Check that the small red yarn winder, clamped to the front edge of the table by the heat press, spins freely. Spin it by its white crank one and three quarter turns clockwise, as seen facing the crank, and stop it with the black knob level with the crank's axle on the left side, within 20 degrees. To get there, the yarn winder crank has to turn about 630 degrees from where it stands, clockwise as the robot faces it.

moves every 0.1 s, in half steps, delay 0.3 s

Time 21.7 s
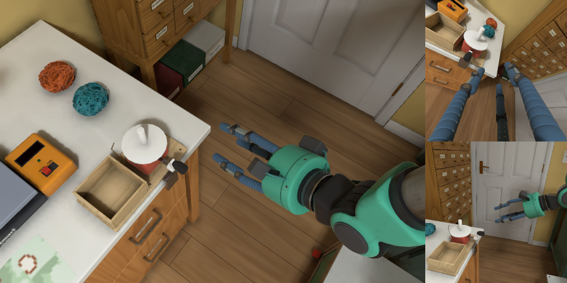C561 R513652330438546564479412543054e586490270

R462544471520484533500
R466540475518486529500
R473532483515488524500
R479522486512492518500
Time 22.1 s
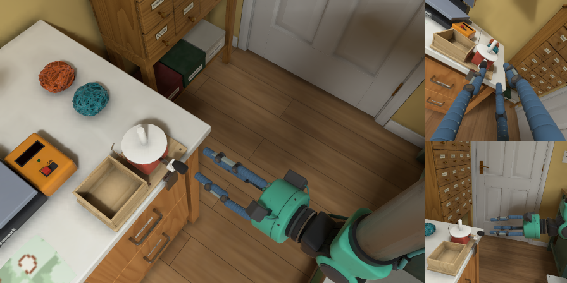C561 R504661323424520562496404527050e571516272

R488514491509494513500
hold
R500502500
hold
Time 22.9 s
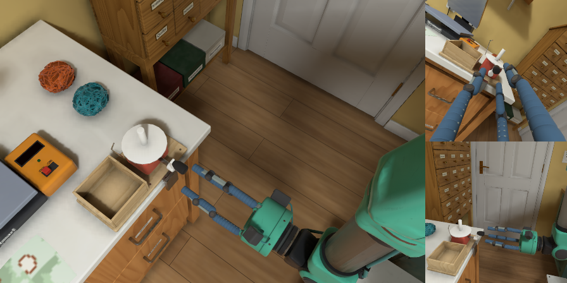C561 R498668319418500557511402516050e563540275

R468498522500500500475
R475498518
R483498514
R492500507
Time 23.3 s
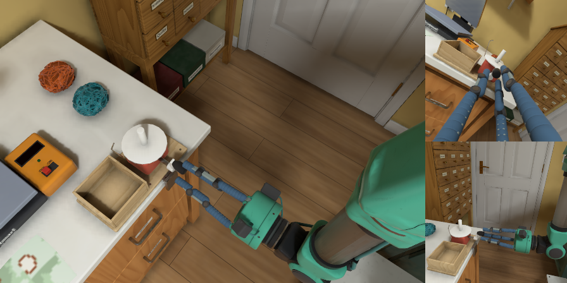C561 R493668323418500557511402516027e563540276

hold
hold
hold
R503500505
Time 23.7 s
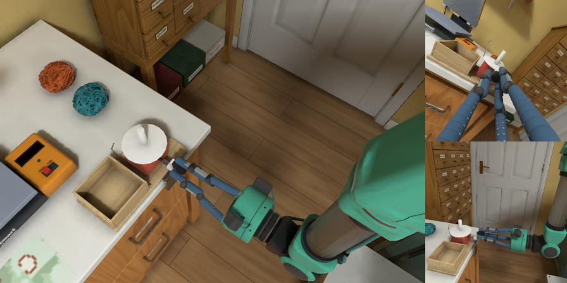C561 R490668325418500557512402516023e562541278

R507500510
R511504517
R516510521
R519520526
R517526523
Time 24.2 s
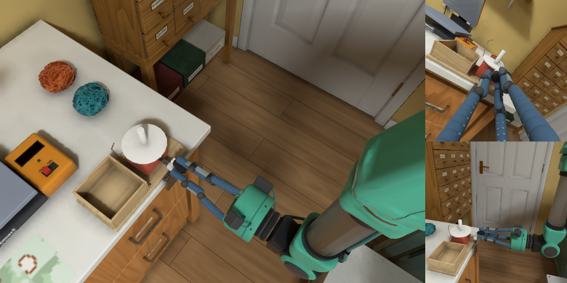C561 R491668326418500557512402516023e562541279

R511534517
R507538508
R499538498
R493540490
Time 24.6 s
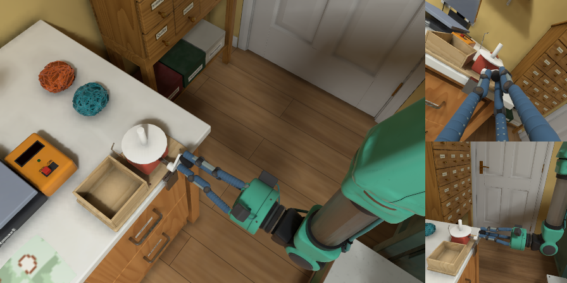C561 R494671330418500557512402516023e564544283

R488534482
R485526476
R479518470499500498500
R477510469
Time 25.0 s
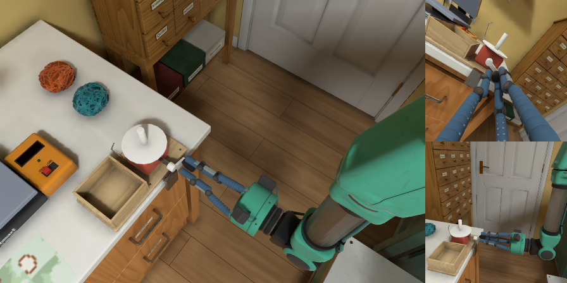C561 R494680330418499557512402516023e561554284

R478498467
R478490467
R479480470
R483470477
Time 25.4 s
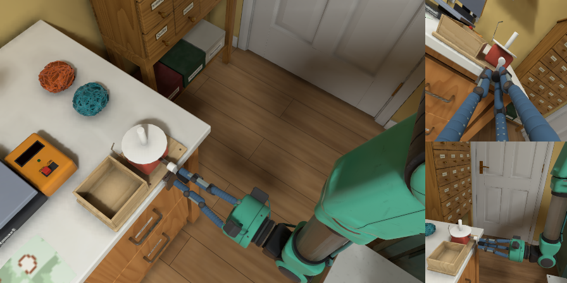C561 R490684324418500557511402516023e557556278

R489462483
R493458490
R500460500
R505460509
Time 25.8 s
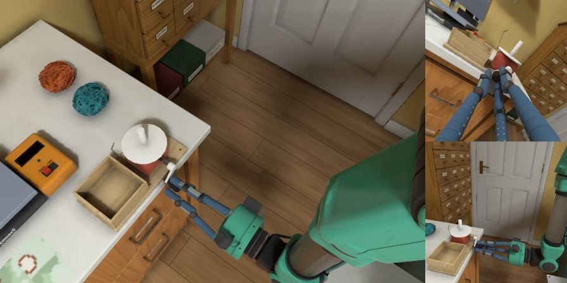C561 R486679319418500557511402516023e556551273

R511464517
R515468524
R520478528
R522488533
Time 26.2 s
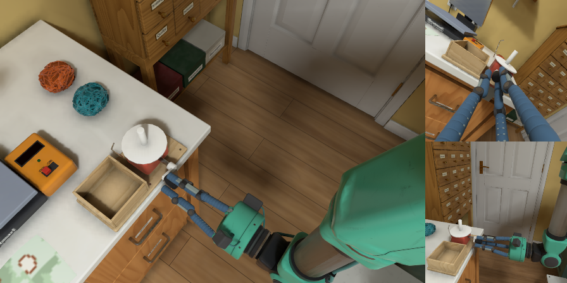C561 R486672319418501557511402517023e558544272

R523500535
R522510533
R520520528
R517528523
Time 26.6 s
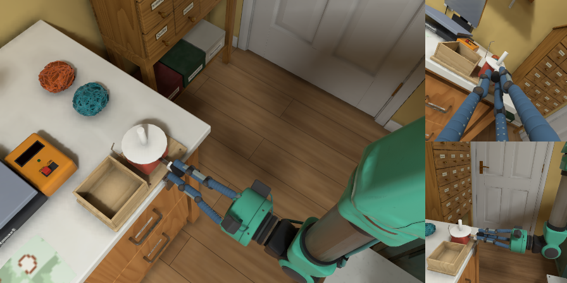C561 R490667325418500557511402516023e563540279

R514534517
R507540510
R500540500
R493538492
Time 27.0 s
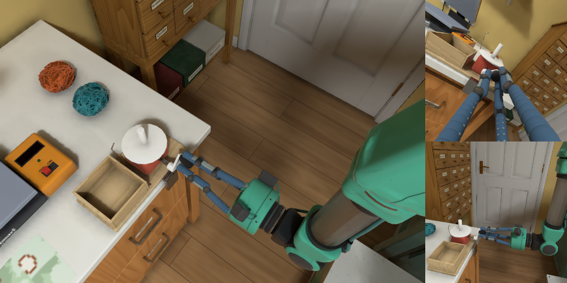C561 R494671330418500557511402516023e564544283

R488534482
R484528475
R479520470
R478510468
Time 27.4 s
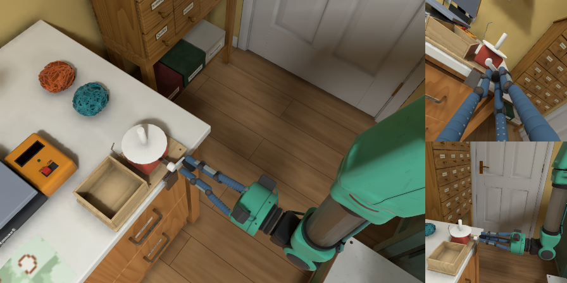C561 R494680331418500557512402516023e561554284

R478500467
R478490467
R480478472
R483472477
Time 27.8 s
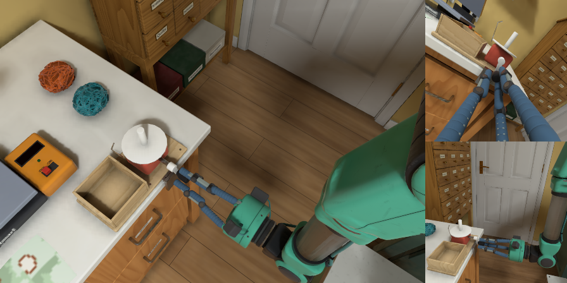C561 R490684324418500557511402516023e557556278

R487468484
R493472490
R498480496
R500486500
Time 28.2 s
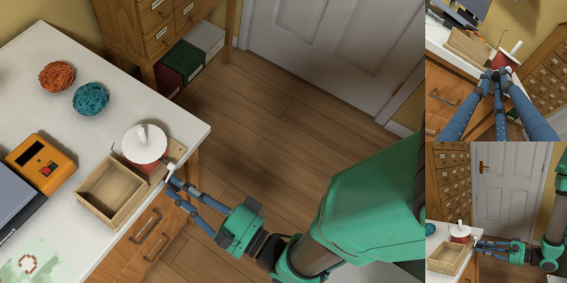C561 R486679319418500557511402516023e556551273

hold
hold
hold
R502498499500500500540
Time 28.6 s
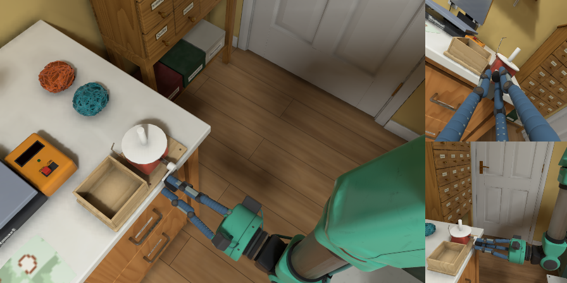C561 R485676318418500557511402516023e557548272

R505498497500500500540
R517500489500500500540
R532500478500500500540
R549494465496500493540
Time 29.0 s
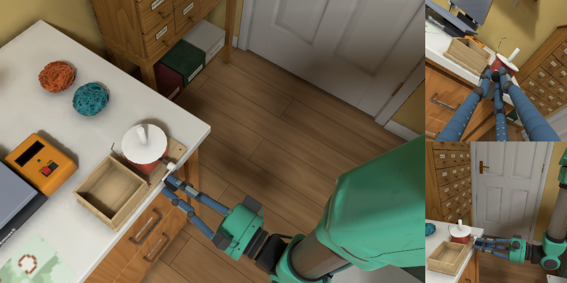C561 R486675318418500557511402516023e557548272

R562488455490500485540
R566474453484500479540
R561468458481500474540
R548462467483500473526
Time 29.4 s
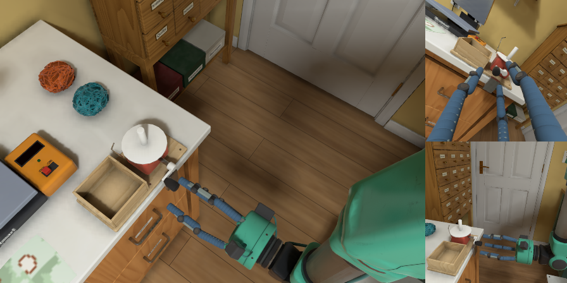C561 R495674311418507557506402520078e560542268

R535468477485502476500
R518480488490502485500
Re474474507
Re465494512
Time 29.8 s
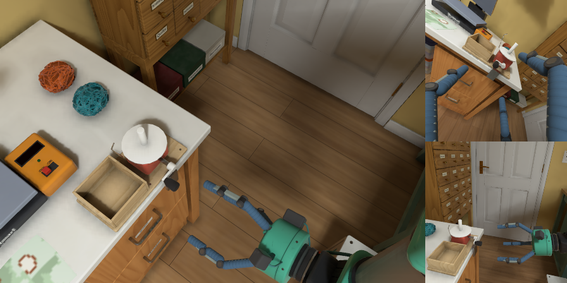C561 R505668304420526555490405530128e566524263

Re473500510
hold
hold
hold
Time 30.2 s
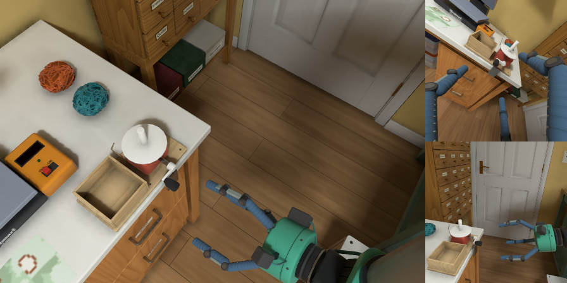C561 R506667303422531554486407534128e566516262

hold
hold
hold
hold
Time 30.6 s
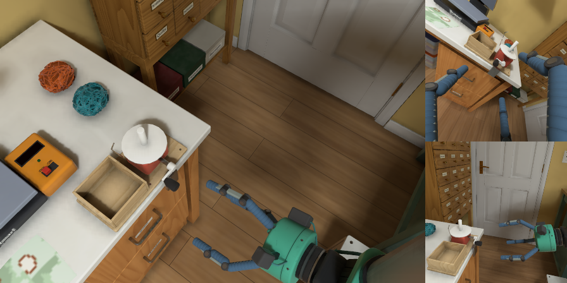C561 R506667303422531555486407533128e565516263

hold
hold
hold
hold
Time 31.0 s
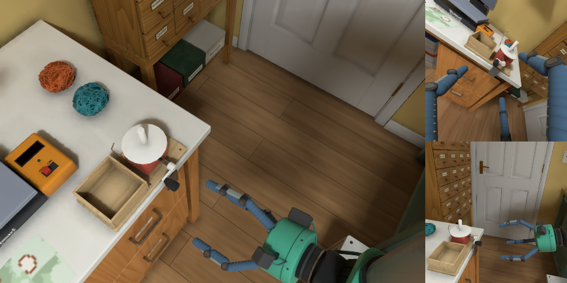C561 R506667303422531555486407533128e565516263

hold
hold
hold
hold
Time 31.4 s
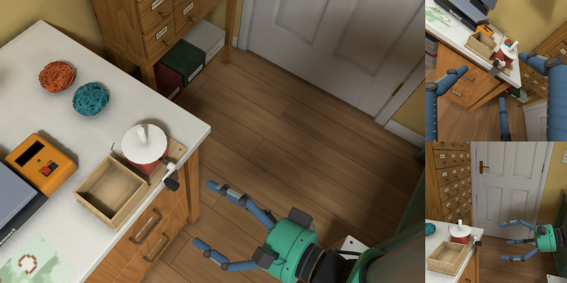C561 R506667303422531555486407533128e565516263

done
